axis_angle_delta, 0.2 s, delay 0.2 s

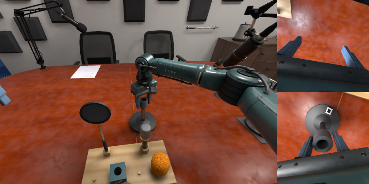R 550 -71 139, 0 1 -100, -47 88 1, 52. L 401 399 314, 0 0 -100, 0 100 0, 110. Base. Camera 117 -8 523, 81 -7 -58, -9 -100 0

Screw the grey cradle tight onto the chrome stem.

right position: 0.0 0.0 0.0; rotation: -0.04 -0.01 1.00 11.6
base: 0.0 0.0 0.0
